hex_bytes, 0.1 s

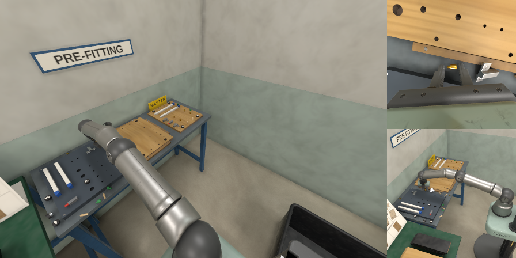R -521 678 636, 8 97 25, 93 2 -37, 30. Base. Camera 674, 0 63 77, 100 0 0

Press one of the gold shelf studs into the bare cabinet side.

7FE80080B800800800B97800800800
